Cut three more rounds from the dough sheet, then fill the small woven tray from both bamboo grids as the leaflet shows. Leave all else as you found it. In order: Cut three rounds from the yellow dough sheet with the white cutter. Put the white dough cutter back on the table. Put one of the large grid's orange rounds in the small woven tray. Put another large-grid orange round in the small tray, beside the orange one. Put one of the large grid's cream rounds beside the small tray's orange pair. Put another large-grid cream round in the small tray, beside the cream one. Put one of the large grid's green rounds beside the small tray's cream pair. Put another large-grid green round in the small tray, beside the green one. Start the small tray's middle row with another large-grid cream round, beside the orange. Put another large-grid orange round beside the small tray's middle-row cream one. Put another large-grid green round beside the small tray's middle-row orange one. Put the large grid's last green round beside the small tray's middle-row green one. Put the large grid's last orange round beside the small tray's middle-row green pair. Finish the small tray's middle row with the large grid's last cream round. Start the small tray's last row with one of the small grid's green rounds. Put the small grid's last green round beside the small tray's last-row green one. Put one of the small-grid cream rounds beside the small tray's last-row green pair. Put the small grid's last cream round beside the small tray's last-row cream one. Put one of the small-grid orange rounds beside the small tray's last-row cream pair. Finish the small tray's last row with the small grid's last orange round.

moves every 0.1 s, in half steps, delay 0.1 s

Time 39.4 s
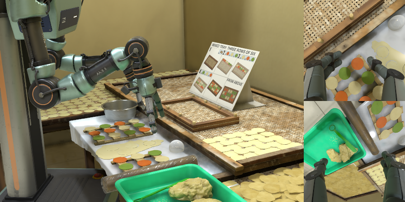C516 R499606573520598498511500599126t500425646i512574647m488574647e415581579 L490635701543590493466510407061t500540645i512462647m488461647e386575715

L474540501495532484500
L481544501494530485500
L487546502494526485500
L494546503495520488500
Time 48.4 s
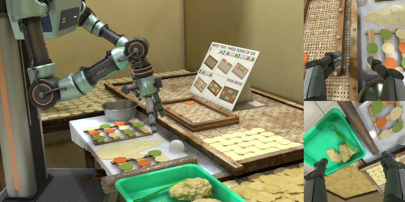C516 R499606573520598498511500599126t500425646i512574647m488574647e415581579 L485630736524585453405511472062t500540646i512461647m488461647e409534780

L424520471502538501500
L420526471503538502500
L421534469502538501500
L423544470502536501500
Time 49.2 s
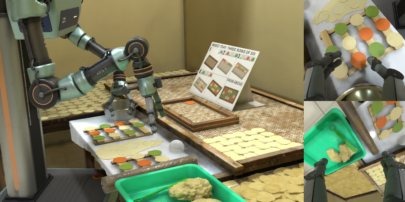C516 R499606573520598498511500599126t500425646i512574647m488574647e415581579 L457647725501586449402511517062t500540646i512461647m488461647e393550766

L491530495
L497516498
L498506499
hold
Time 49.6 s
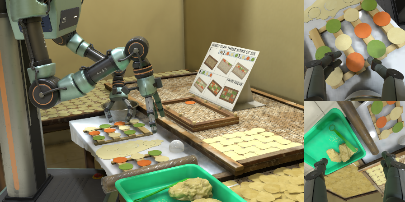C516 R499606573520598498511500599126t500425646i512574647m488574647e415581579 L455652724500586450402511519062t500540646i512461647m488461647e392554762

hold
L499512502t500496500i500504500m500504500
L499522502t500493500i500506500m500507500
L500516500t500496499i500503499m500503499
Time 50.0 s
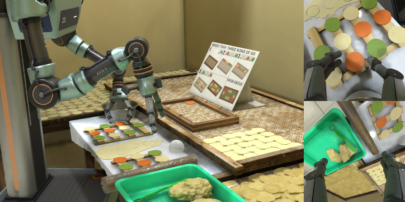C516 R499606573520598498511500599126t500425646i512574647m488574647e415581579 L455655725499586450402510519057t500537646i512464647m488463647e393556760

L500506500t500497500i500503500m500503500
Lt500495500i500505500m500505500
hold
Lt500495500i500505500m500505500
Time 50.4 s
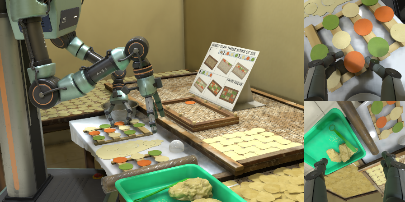C516 R499606573520598498511500599126t500425646i512574647m488574647e415581579 L455656725500586450402511519048t500533646i512469647m488467647e393557759

L500496500t500498499i500501499m500502499
L500484500t500495498i500502499m500505498
L500468500500498500500t500494498i500502499m500506498
L505446503501492498500t500493499i500503500m500507499
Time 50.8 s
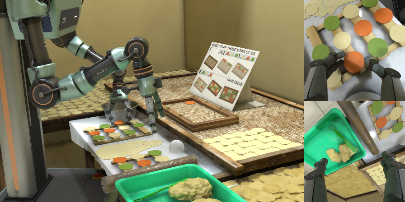C516 R499606573520598498511500599126t500425646i512574647m488574647e415581579 L456653725500587450402510518045t500531645i512471646m488467646e393554762

L514428503501484498500m500508499
L536422506500474500500
L557424509497468501500i500502500m500509499
L571436512498464499500
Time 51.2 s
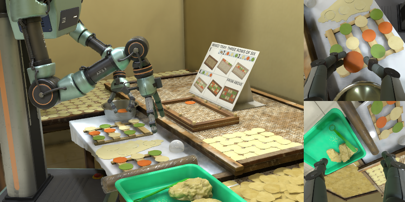C516 R499606573520598498511500599126t500425646i512574647m488574647e415581579 L463637727509587451401511501043t500531645i512474646m488466647e399538776

L579450514500462500500
L579464514500462500500
L576472515498462499500
L576478515499462497500
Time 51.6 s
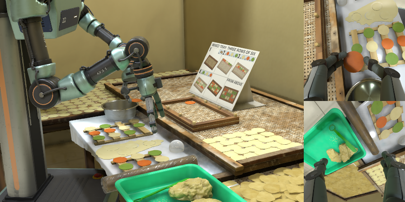C516 R499606573520598498511500599126t500425646i512574647m488574647e415581579 L480629730522587455404510474043t500531645i512475646m488466647e408532781

L575482514501462498500
L573486513500462500500
L573488513500462500500
L573490513501460498500
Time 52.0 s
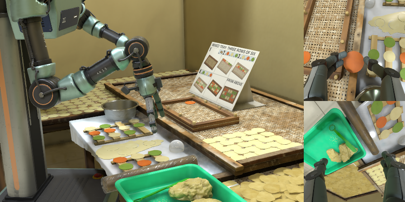C516 R499606573520598498511500599126t500425646i512574647m488574647e415581579 L497626733533587462415510448043t500531645i512475646m488466647e409540777

L575494514501460498500
L576496512501462498500
L577496513501462498500
L579498514502462501500
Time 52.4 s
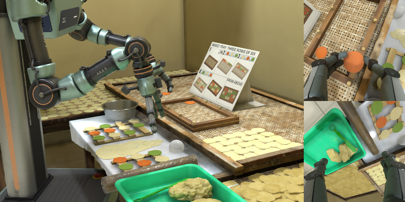C516 R499606573520598498511500599126t500425646i512574647m488574647e415581579 L514625737543586474434510426043t500531645i512475646m488466647e413554768

L583502515502462501500
L590510516501460498500
L591516517501462498500
L587524517501466498500
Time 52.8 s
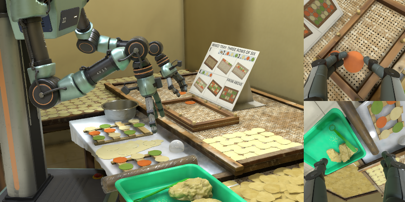C516 R499606573520598498511500599126t500425646i512574647m488574647e415581579 L533628741548587487457510410043t500531645i512475646m488466647e426567753

L577534513503472499500
L552544509503480499500
L528546504501488498500
L510536503501494498500
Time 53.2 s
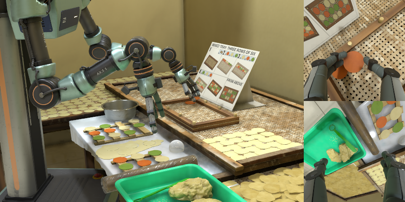C516 R499606573520598498511500599126t500425646i512574647m488574647e414581579 L546637743550587495472510405043t500531645i512475646m488466647e439571742

L501522503
L497510501
L500502500
hold
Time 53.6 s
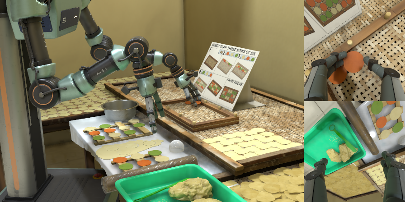C516 R499606573520598498511500599126t500425646i512574647m488574647e414581579 L546640743550586495473511404043t500531645i512475646m488466647e440571740

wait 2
Lt500497500m500505500
L497496501t500499500m500501500
Lt500502500i500498500m500499500
Lt500503500i500497500m500497500
Lt500504500i500495500m500496500
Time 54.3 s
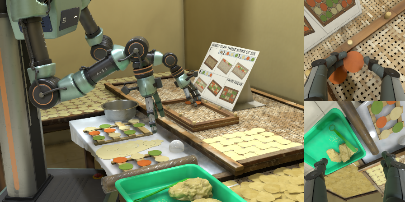C516 R499606573520598498511500599126t500425646i512574647m488574647e414581579 L546640743550586496473511404045t500532646i512474646m488465647e439571740

Lt500507500i500489501m500493500
Li500489501m500496500
Lt500505500m500499500
Li500496500
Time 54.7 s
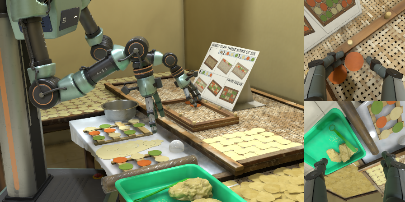C516 R499606573520598498511500599126t500425646i512574647m488574647e414581579 L546640743550586496473511404060t500539646i512464647m488460647e439571740

hold
L496492500
L488484498
L471480495500502500500
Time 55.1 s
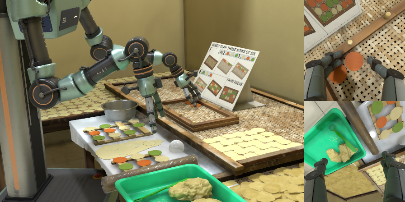C516 R499606573520598498511500599126t500425646i512574647m488574647e414581579 L545639743550586496473511404062t500540646i512461647m488460647e438571741

L452476491499504502500
L432474490501510503500
L416474487501514503500
L403478485501518503500
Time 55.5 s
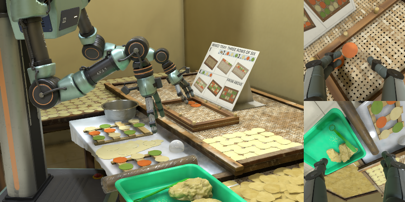C516 R499606573520598498511500599126t500425646i512574647m488574647e414581579 L531634741548587493467511406062t500540646i512461647m488461647e425569749

L402480486499522502500
L400484485501526503500
L400486485500526504500
L399490485500526504500
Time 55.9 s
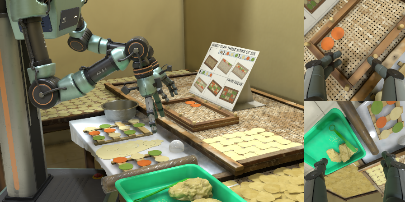C516 R499606573520598498511500599126t500425646i512574647m488574647e414581579 L510630738545588485451511414062t500540646i512461647m488461647e409558763

L399494485501526503500
L399502485501528503500
L399510485500526504500
L408520485500524504500
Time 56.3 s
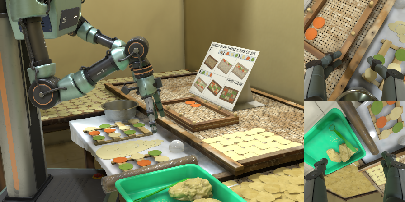C516 R499606573520598498511500599126t500425646i512574647m488574647e415581579 L488631734539589478435510425062t500540646i512461647m488461647e401541775

L417534485503522504500
L430550490503518502500
L453562494502514501500
L472562496499512502500
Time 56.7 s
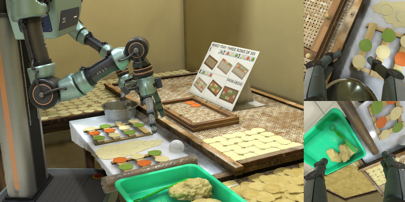C516 R499606573520598498511500599126t500425646i512574647m488574647e415581579 L473642732534590474425510435062t500540646i512461647m488461647e392544770

L489554496499508502500
L496542500
L498526499
L498514499
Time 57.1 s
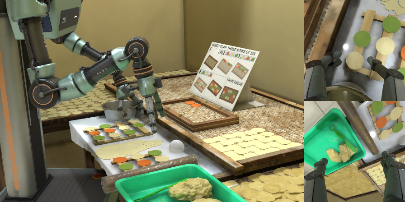C516 R499606573520598498511500599126t500425646i512574647m488574647e415581579 L472651732533590473422509438062t500540646i512461647m488461647e389553761

L498506499
hold
hold
L500510500t500496500i500504500m500504500
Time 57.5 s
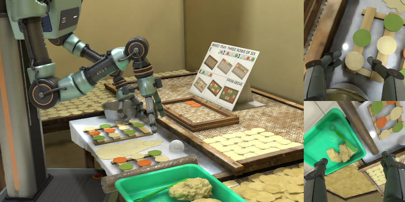C516 R499606573520598498511500599126t500425646i512574647m488574647e415581579 L472652731533591473422509438062t500540646i512461647m488461647e389554760

L502522501t500493500i500506500m500507500
L500516500t500496499i500503499m500503499
L498506499t500497500i500503500m500503500
L500500500t500495500i500505500m500505500
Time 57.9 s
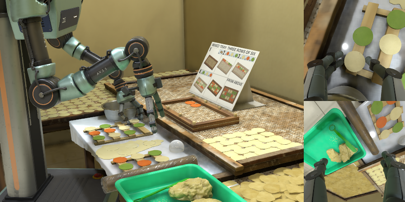C516 R499606573520598498511500599126t500425646i512574647m488574647e415581579 L472656732533591473422509438052t500535645i512466646m488465647e389557758

Lm500505500
Lt500496500i500505500m500505500
L498496499i500501499m500502499
L498484499t500495499i500502499m500505499
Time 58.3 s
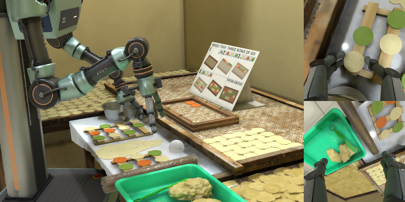C516 R499606573520598498511500599126t500425646i512574647m488574647e415581579 L472656732533591473422509438046t500532646i512471646m488467647e389557758

L500468500
L506448501500496500500t500493499i500504500m500507499
L513430501500492500500m500508499
L533422498499488497500
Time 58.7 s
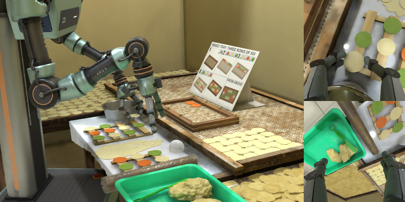C516 R499606573520598498511500599126t500425646i512574647m488574647e415581579 L474645732533591474424509435043t500531645i512473646m488467647e391549766

L557424497499486497500t500494499m500509499
L578438496498482499500
L593452497497478496500
L602464498497476496500
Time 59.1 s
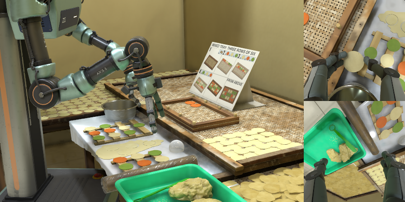C516 R499606573520598498511500599126t500425646i512574647m488574647e415581579 L490632731538590478434510426042t500531646i512475646m488467647e400546771

L605474497497474496500
L605484497499474497500
L608488496500474496500
L608494496500476496500
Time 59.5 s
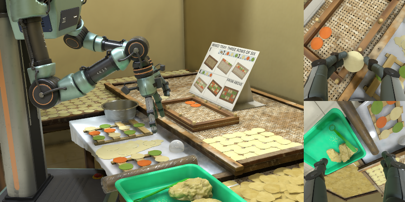C516 R499606573520598498511500599126t500425646i512574647m488574647e415581579 L513628731544589484449510414042t500531646i512475646m488467647e411563758

L608500496500476496500
L608506496500476496500t500495499
L603512496500478496500
L596518496500482496500
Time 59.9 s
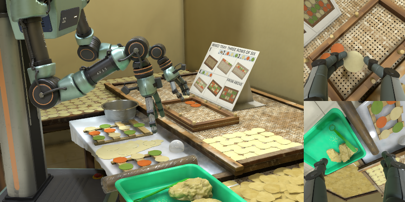C516 R499606573520598498511500599126t500425646i512574647m488574647e415581579 L537630731548587491465510407042t500531646i512475646m488467647e429573742

L584526497502486497500
L562534500501490498500
L539538499501494498500
L516530500501496498500
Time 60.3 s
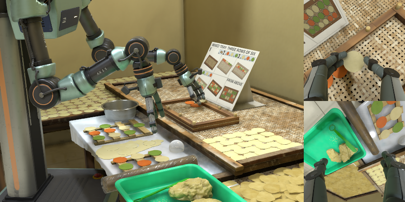C516 R499606573520598498511500599126t500425646i512574647m488574647e414581579 L551637730549587495472510405042t500531646i512475646m488467647e443573732

L504522500
L499510502
hold
hold
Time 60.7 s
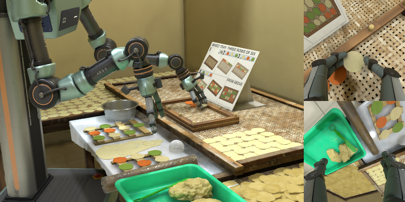C516 R499606573520598498511500599126t500425646i512574647m488574647e414581579 L552640730550587496473511404043t500531645i512475646m488467647e445574730

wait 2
Lt500497499m500504499
Lt500499500m500501500
Lt500502500i500498500m500498500
Lt500503500i500497500m500497500
Lt500504500i500495500m500496500
Lt500508500i500489500m500493500
Li500489501m500496500
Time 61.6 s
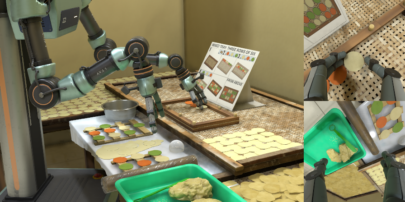C516 R499606573520598498511500599126t500425646i512574647m488574647e414581579 L552640730550587496473511404050t500534646i512471646m488463647e445574730

hold
hold
Li500498500
L494492499
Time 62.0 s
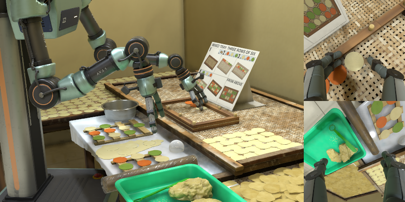C516 R499606573520598498511500599126t500425646i512574647m488574647e414581579 L552640730550587496473511404062t500540646i512462647m488460647e445574730

L486482497
L469476494500502500500
L445472488500504500500
L423474482500506500500
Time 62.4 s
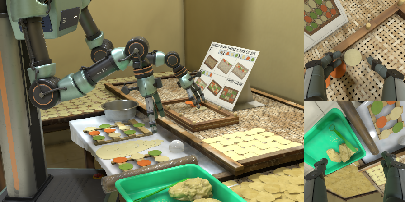C516 R499606573520598498511500599126t500425646i512574647m488574647e414581579 L545636729550587495472511405062t500540646i512461647m488460647e437575733

L407478478500508500500m500501499
L396484476500510500500
L391488473500512500500
L393492474500514500500
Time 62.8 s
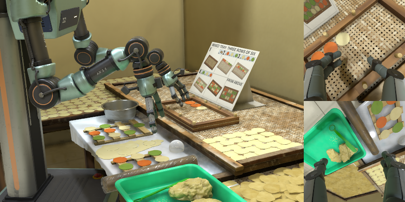C516 R499606573520598498511500599126t500425646i512574647m488574647e414581579 L524632724549587492465511407062t500540646i512461647m488461646e416575740

L395496475498514499500
L390500475497516501500
L390504475499516502500
L395508475500514500500
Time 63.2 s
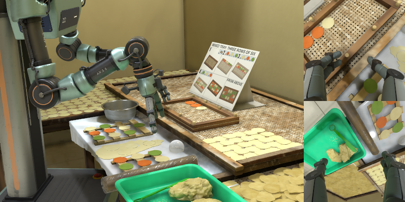C516 R499606573520598498511500599126t500425646i512574647m488574647e414581579 L500632718548587486455511411062t500540646i512461647m488461646e397568747

L397514475500514500500
L397520475500514500500
L396528476500512500500
L403536478500512500500
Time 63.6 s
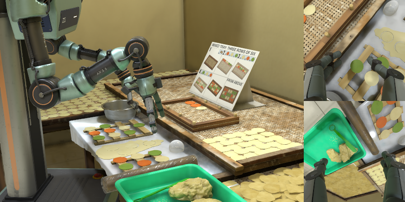C516 R499606573520598498511500599126t500425646i512574647m488574647e415581579 L478637713547587482447511416062t500540646i512461647m488461646e379561745

L415546480500510500500
L433552485499506502500
L456552489497504501500
L478542494
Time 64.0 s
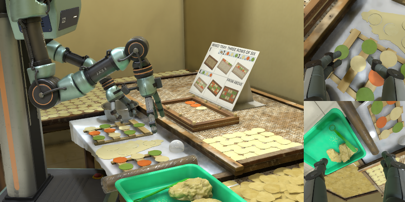C516 R499606573520598498511500599126t500425646i512574647m488574647e415581579 L464648709545587479442511419062t500540646i512461647m488461646e369558737

L491528500500502500500
L497516501
L498508499
hold
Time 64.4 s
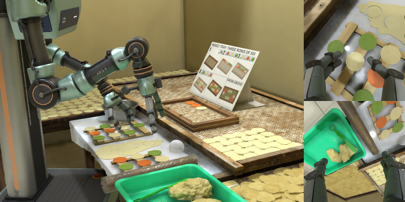C516 R499606573520598498511500599126t500425646i512574647m488574647e415581579 L463652709545587479442511420062t500540646i512461647m488461646e370560735

hold
L500498500
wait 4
L500500500
hold
hold
hold
L499512502t500492500i500508500m500508500
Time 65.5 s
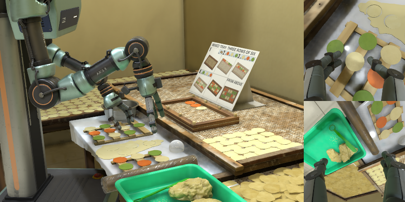C516 R499606573520598498511500599126t500425646i512574647m488574647e415581579 L463652709545587479442511420062t500540646i512461647m488461646e370560735

L499522502t500498500i500502500m500502500
L500516500t500494499i500504499m500504500
L500506500t500495500i500505500m500505500
Lm500505500
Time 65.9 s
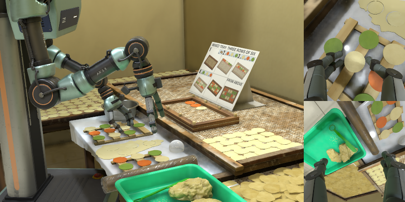C516 R499606573520598498511500599126t500425646i512574647m488574647e415581579 L463656709545587479442511420051t500534645i512466646m488466646e371561733

Lt500496500i500505500m500505500
Lt500499500i500501500m500501500
L500496500t500495499i500502499m500504499
L500484500t500493498i500503499m500505499
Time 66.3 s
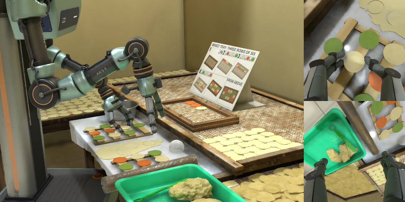C516 R499606573520598498511500599126t500425646i512574647m488574647e415581579 L463656709545587479442511420048t500533646i512470647m488467647e371561733

L502468501
L506446501500498500500t500493499i500503500m500507499
L518432501500496500500m500508499
L542424503500494500500m500509499
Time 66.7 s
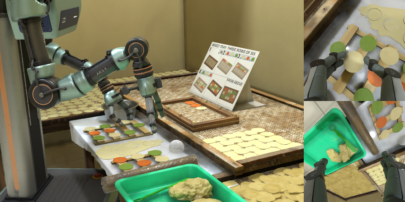C516 R499606573520598498511500599126t500425646i512574647m488574647e415581579 L464645710545587479443511419044t500531645i512473646m488466647e370558739

L566426505500492500500t500495499
L586440507500490500500
L596456508500490500500
L604466508501488498500
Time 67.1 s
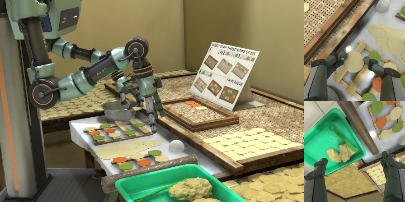C516 R499606573520598498511500599126t500425646i512574647m488574647e415581579 L482633711546587482448510415044t500531645i512474646m488466647e381562745

L608474508501488498500
L608482508500488500500
L610486509500488500500
L611490510500486500500
